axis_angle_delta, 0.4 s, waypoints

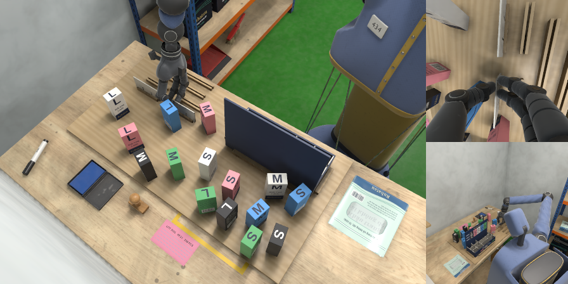R 718 -369 975, 20 6 -98, -94 -27 -21, 1, tips 0 -13 177, 15 10 178, -15 11 178. Base. Camera 1016 328 1916, -28 -43 -86, -80 60 -5

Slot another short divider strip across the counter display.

position: -0.1 0.1 6.3; rotation: -0.04 -0.04 -1.00 3.2; gripper: 0.0; thumb: 0.0 1.5 -0.6; index: 0.0 -0.9 -0.4; middle: 0.0 -1.1 -0.4
